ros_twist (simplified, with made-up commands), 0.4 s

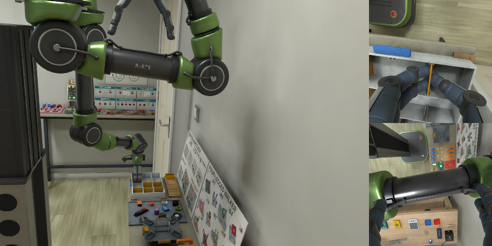R 273 -203 1619, 0 0 -100, 100 0 0, 126, tips 0 -75 146, 12 74 147, -12 74 147. L 305 485 834, 1 -9 -100, -2 100 -9, 0, tips 0 6 144, 12 -6 146, -12 -7 146. Base. Camera 235 -981 1625, 20 93 -30, 98 -18 8

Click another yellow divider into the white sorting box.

right_twist: {linear: {x: 0.000, y: -0.003, z: 0.000}, angular: {x: 0.00, y: 0.00, z: 0.00}}
right_gripper: {position: 0.126}
right_thumb: {thumb_x: 0.000, thumb_y: 0.000, thumb_z: 0.000}
right_index: {index_x: 0.000, index_y: 0.000, index_z: 0.000}
right_middle: {middle_x: 0.000, middle_y: 0.000, middle_z: 0.000}
left_twist: {linear: {x: 0.000, y: -0.001, z: -0.004}, angular: {x: 0.00, y: 0.00, z: 0.00}}
left_gripper: {position: 0.000}
left_thumb: {thumb_x: 0.000, thumb_y: 0.014, thumb_z: 0.009}
left_index: {index_x: 0.000, index_y: -0.014, index_z: 0.008}
left_middle: {middle_x: 0.000, middle_y: -0.012, middle_z: 0.008}
cmd_vel: {linear: {x: 0.000, y: 0.000}, angular: {z: 0.000}}
